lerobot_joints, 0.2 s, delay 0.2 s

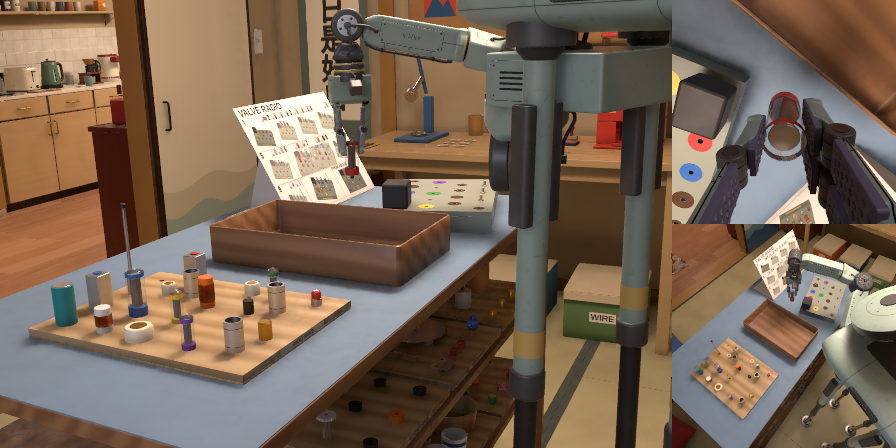R joints 56 110 -72 101 -66 102 -100, 685 -8 194, 0 0 -100, 49 87 0, 27. Torso joints 617. Base. Camera -557 1004 439, 77 -59 -25, -62 -78 -4
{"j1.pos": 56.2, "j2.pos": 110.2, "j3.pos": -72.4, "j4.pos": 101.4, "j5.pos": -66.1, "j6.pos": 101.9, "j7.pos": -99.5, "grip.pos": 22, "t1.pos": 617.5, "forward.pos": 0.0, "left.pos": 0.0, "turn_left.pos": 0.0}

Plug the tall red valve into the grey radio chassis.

{"j1.pos": 65.4, "j2.pos": 107.6, "j3.pos": -72.4, "j4.pos": 97.6, "j5.pos": -69.4, "j6.pos": 104.2, "j7.pos": -107.5, "grip.pos": 0, "t1.pos": 617.4, "forward.pos": 0.0, "left.pos": -0.2, "turn_left.pos": 0.0}
